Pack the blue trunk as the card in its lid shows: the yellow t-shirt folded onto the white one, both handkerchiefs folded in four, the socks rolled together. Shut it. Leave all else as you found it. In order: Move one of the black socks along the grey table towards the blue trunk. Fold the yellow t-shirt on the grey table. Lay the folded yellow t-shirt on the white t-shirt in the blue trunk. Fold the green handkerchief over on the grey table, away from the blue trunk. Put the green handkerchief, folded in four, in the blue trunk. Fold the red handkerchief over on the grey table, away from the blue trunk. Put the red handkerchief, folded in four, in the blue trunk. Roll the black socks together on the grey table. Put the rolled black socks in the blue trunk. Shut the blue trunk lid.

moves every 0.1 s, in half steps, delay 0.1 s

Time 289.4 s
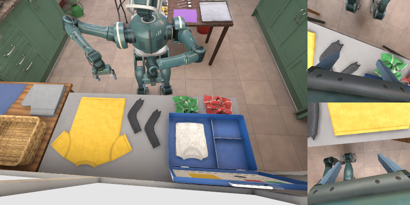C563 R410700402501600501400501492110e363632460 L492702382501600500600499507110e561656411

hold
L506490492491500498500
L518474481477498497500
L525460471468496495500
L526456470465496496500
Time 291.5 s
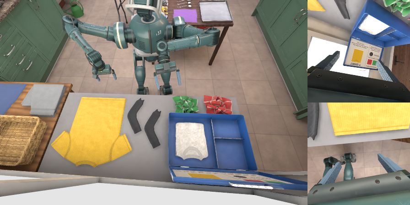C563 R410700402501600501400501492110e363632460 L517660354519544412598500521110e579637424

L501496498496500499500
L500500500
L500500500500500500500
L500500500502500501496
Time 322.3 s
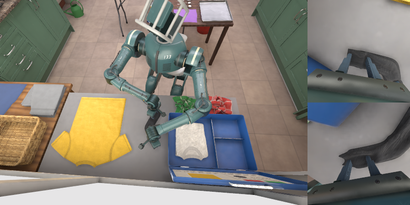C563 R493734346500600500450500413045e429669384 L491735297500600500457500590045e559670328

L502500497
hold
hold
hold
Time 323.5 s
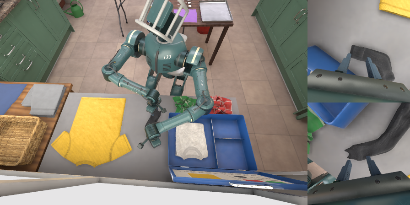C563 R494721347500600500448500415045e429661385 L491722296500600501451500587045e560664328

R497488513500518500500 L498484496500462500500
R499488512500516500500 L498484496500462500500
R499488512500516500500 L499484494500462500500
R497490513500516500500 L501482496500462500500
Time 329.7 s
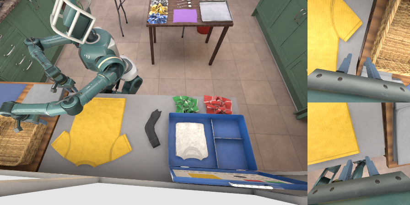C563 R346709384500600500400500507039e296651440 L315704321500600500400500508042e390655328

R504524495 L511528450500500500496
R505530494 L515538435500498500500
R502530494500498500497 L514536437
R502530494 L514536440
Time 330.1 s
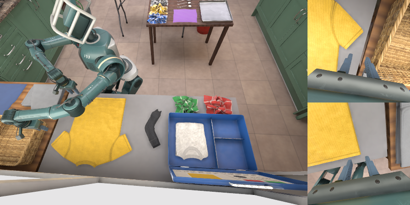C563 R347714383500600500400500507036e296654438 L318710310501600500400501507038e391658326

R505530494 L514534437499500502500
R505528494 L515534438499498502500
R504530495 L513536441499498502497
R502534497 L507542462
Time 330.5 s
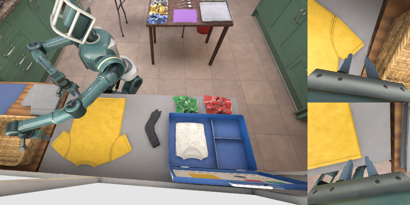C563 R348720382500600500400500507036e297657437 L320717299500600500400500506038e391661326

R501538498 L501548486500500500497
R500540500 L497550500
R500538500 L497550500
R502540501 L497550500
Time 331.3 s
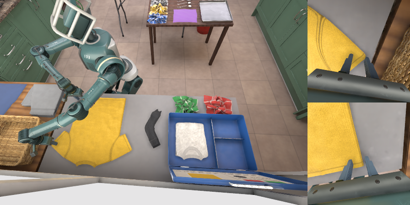C563 R348734381500600500400500507036e297664435 L320734296500600500400500506035e389671327

hold
hold
hold
hold
R497498500 L498500499
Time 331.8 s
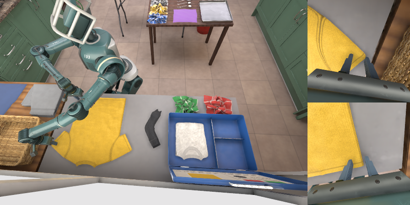C563 R348734382500600500400500507036e297664435 L320734296500600500400500506035e389671327

hold
hold
hold
R503502500
R506504499 L501502496
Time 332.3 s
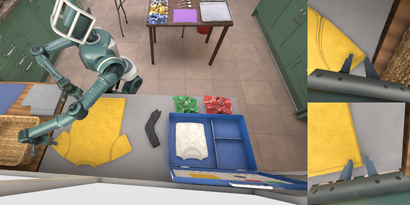C563 R348733382500600500400500507036e297664435 L320734296500600500400500506035e388671327

R508506499 L503504490
R506506499 L502506491
R503506500 L500508497
R500506500 L500508500
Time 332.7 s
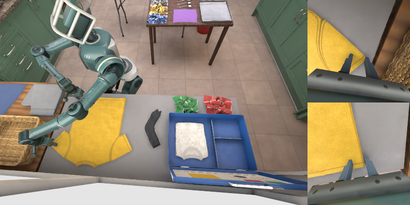C563 R349735382500600500400500507036e298664434 L321735294500600500400500506035e388671328

R500508500 L500506500
R500508500 L500506500
R500508500 L500506500
L498508499
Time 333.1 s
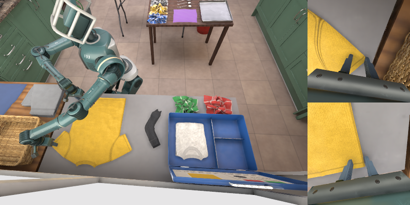C563 R349735381500600499400500507036e298665434 L321737294500600500400500506035e388672328

R500506500 L498508499
L500508500
hold
L500508500
hold
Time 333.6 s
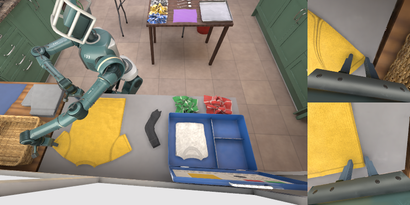C563 R349735381500600499400500507036e298665434 L320737294500600500400500506035e387673328

L500508500500500500500
R500506500502500501494 L501508498500500500494
R503506500 L503510500
R506506499500500500488 L506508499500500500490
R507506501 L506508499
R507506501500500500482 L506508499500500500493
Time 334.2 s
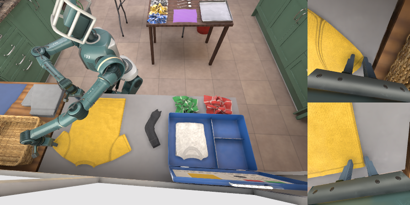C563 R350735381500600500400500507036e298665434 L321737294500600500400500506025e388673328

R506504499 L508508499
R506506499502500501490 L508508499500500500494
R506506499 L508508499
R504506501502500501497 L508508499500500500496
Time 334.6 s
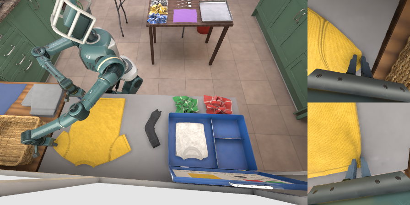C563 R351735381500600500400500507011e298665433 L322737294500600499400500506012e390672326

R506506499 L508508499
R506506499500500500495 L508508499503500500495
R507506501 L508508499
R507506501 L507508498500500500500
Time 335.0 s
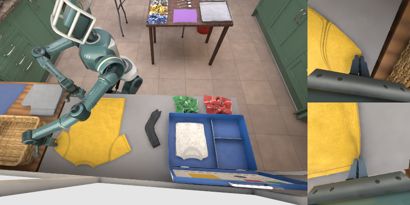C563 R352735381500600500400500507002e299665432 L323737294500600500400500507003e392672325

L507508498
hold
hold
hold
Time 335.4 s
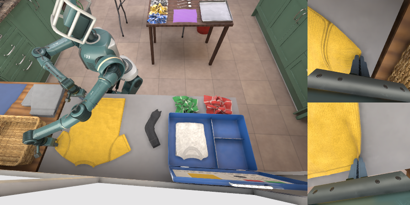C563 R353735381500600499400500507002e299665432 L324737294499600500400499507003e393672325

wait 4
R502498501 L506490499501498498500
R503490500503498500500 L508470499501498496500
R504484501 L511456499
R504482501 L513456500
R506482499 L518458499
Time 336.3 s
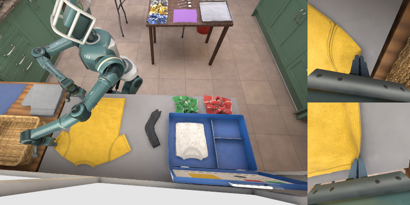C563 R354733381500600501400500506002e300664432 L326731294501600500400501506003e395668324

R508484499 L523460500
R511484499 L528462499
R511486499 L534466499502500501500
R511486499499500502500 L538466499
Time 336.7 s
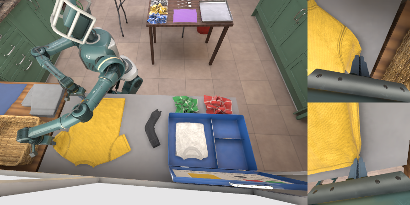C563 R355730381500600501400500506002e300663431 L330724294501600500400501506003e400665322

R513488500500500503500 L541468499502500504500
R516488499500500503500 L544472499501500508500
R517490498501500506500 L547476498501500508500
R518490499 L550478498501500508500
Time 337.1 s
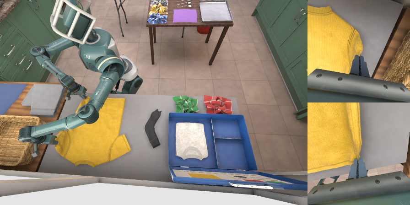C563 R358727381498600501400498506002e303661429 L340716293496600500400496506003e415662318

R518492499501500506500 L552478498501500511500
R518492499501500506500 L554482496501500511500
R518492499501500506500 L555486497501500511500
R518494499499500504500 L555490497503500510500
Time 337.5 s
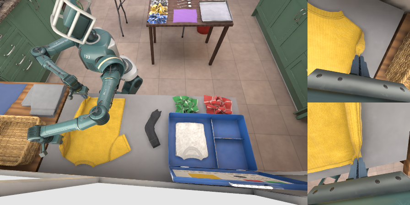C563 R362725381494600501400494506002e306659426 L349712292490599501401490506003e427662316

R520496498499500504500 L558494497503500510500
R520498498501500506500 L558498497500500510500
R520500498501500506500 L558504497500500510500
R520502500501500506500 L555506497501500511500
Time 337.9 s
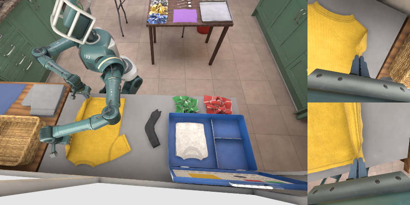C563 R366724381491600501401491506002e310658423 L361711292482598501402482506003e442664317

R518504499501500506500 L555510497501500511500
R518506499501500506500 L555514497501500511500
R518506499499500504500 L554516496501500511500
R517508498499500504500 L551520497500500510500
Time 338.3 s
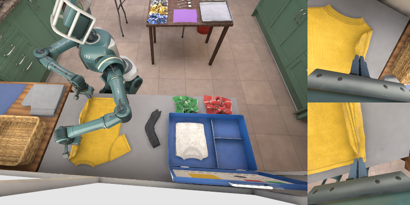C563 R370725380486599502401486506002e316658419 L374713291473596502404473505003e459667322

R517508498501500506500e524494486 L547522498500500510500
R516510499501500506500 L544524499501500511500
R516510499501500506500 L541528496501500511500
R513510500501500506500 L538530497501500511500
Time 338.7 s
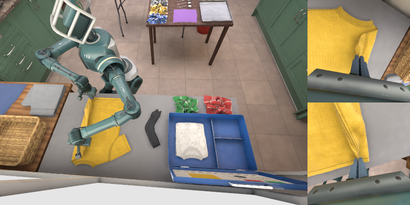C563 R373727380483598501402483506002e320657416 L384717290466594502406466505003e470668328

R511510499501500506500 L534532496500500510500
R510512500499500504500 L530532498500500510500
R508514499499500504500 L524536498500500510500
R507514501501500506500 L520538498501500511500
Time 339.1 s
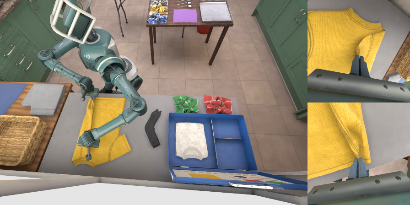C563 R375729380479598502402479506002e323658415 L390723290460592503408460506003e475668331

R506512499501500506500e512522491 L517538498501500511500
R504514501501500506500e506548492 L511538499501498511500
R503514500501500506500e498562496 L507536498500498510500
Re501544498 L504522498
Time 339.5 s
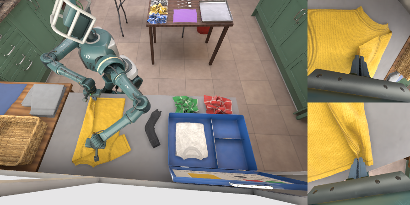C563 R377732380476597502403476506002e325663413 L394731290453588503412453505003e478669334

R500502500 L503508500
hold
hold
hold
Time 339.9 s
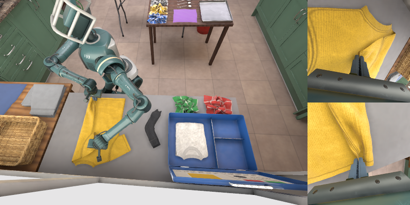C563 R377733380474597502404474505002e325668413 L395734290451587503413451505003e479669335

R503500500500502497510 L503498500500500500510
R506498499499502494516 L504496501500500497515
R508496499499500492500 L507494501
R508496499499500492512 L507494501501502496512
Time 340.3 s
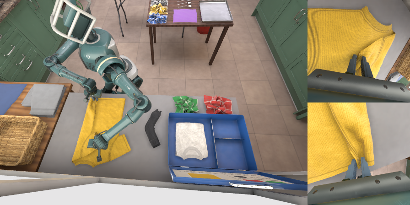C563 R378732380477597502403477506018e325668413 L395734290452588503413452505018e479669335

R508498499499500492500 L508494499499502494500
R511498499499500492509 L506494499498500496509
R511496499499500492500 L507492501500500497500
R510496500499500492500 L510492500501500496500
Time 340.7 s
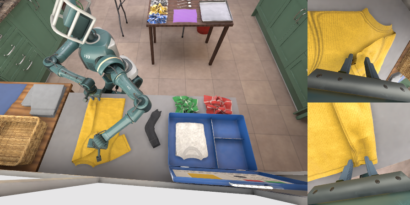C563 R380732380483599501402483506035e323669414 L397732290454589503411454506036e479669335

R513498500499500489500 L514496498499500492500
R518498499500500487500 L520498498499500489500
R520498498500500487500 L523498500500500487500
R522498497500500487504 L526498500500500487504
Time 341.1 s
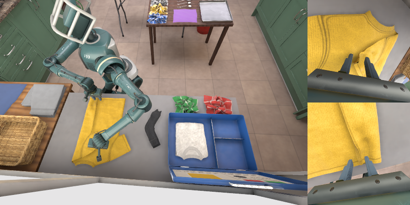C563 R383731379491600501401491506035e322671415 L400731289460592502409460506036e480669335

R521498499498500486500 L523500500500500487500
R521498499498500486500 L524500498498500486500
R521498499500500487500 L523498500498502486500
R520496498499500489500 L520494498500500487500
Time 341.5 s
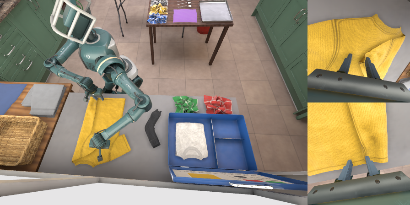C563 R388731379502600500400502507039e321674415 L406731289470595502405470506040e480668336

R503482500499500492500 L497474488501500486500
R486470502 L470452477499500484500
R476464502 L454438472498502483500
R476462502 L452436470498500483500
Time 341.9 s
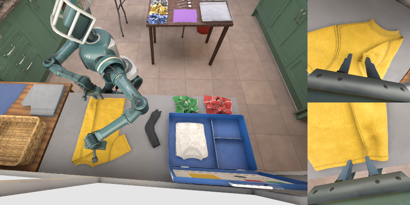C563 R387726379506600500400506507039e319674416 L403724286479598501402479506040e476668332

R476462502 L454438472499500484500e428490459
R473466502502500501503e488486506 L452442470499500484503e427482461
R470476502500500503500e481484511 L442462477500500487500e422480467
R468488503 L429486483499500492500e421488469
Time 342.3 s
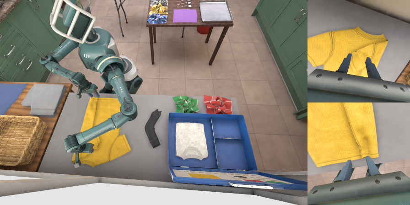C563 R382719379505600500400505506042e316670418 L393712280490600501401490506043e462667323

R465494503500500503500 L423498485498500493500
R463494502499500504505 L423502485499500494505
R463494502501500506500 L421500487499500494500
R463494502 L421500487499500494500
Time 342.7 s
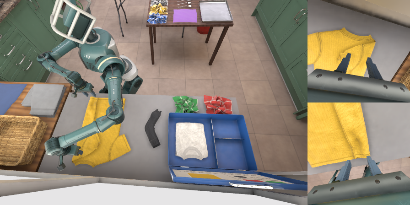C563 R374717380502600499400502506047e311668421 L377711277495600501400495506048e445664318

R466494501500500503500 L420498486499500494500
R468496503500500503500 L427500486498500496500
R479496501500500503500 L453500492
R492498501500500503503 L484500498498500499503
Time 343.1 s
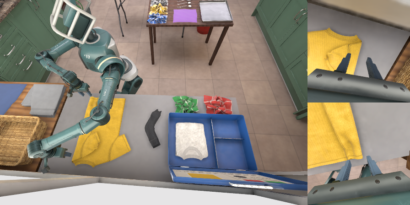C563 R367716380500600500400500507047e307667425 L360711275499600501400499506048e423663316

hold
R502500501500500500500
R500500500
hold
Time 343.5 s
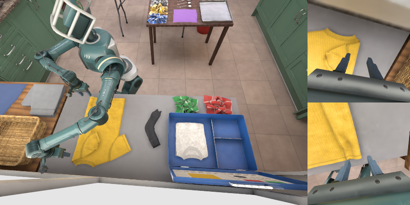C563 R367716380500600500400500507050e307667425 L360711275500600500400500506051e423663316

L501500498
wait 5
L498502499
hold
hold
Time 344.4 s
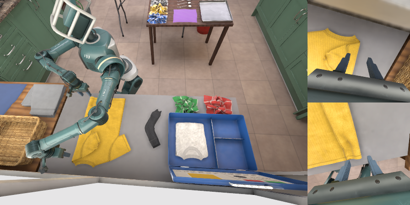C563 R367716380500600500400500507050e307667425 L360711274500600500400500506051e423663316

hold
R498520499500500500490 L505528504500500500490
R500540497500500500479 L507558508500500500480
R500550497 L508574509
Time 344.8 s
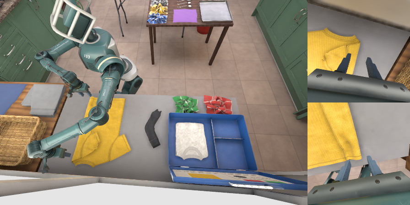C563 R367720380500600500400500507040e307669425 L361717275500600500400500506038e424665316

R498548499 L508568509
R498540499 L505556506
R500534500 L503546502
R500532500 L500538500
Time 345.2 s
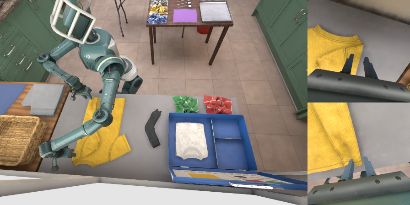C563 R367728380500600500400500507029e307672425 L362728276500600500400500506031e427669316

R500530500 L500536500
R500518500 L498522499
L500508500
hold
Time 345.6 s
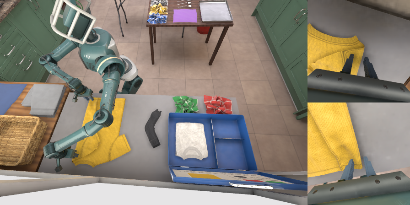C563 R367733380500600500400500507029e307676425 L362734276500600500400500507031e426672316

hold
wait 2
R500502500 L500502500
R503504500 L503504500
R506506499 L506506499
